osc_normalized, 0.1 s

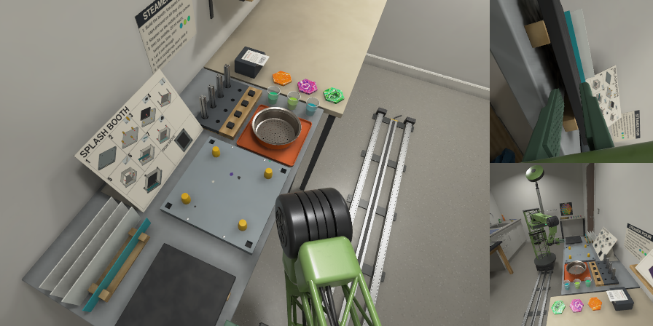R 618 226 31, 51 86 0, 0 0 100, 22. Base. Camera 574 188 938, 53 -8 -84, -12 -99 2

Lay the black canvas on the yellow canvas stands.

[0.024, 0.041, 0.000, 0.000, 0.000, 0.000, 0.57, 0.000, 0.000, 0.000]
